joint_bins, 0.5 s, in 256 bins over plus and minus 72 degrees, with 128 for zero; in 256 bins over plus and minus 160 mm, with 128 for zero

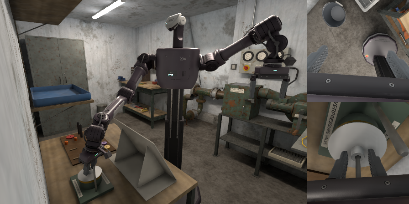R joints 42 17 -9 36 -16 -80 115, 610 -411 904, -8 -28 -96, 96 -26 0, 36. L joints 142 49 -141 89 -84 32 117, 500 376 1266, 0 0 -100, 0 -100 0, 110. Torso joints 901. Base. Camera 1223 -33 1410, -96 -11 -25, -12 99 0

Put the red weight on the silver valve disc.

122 130 134 150 123 113 127 84 128 128 128 128 128 128 128 255 128 128 128 128
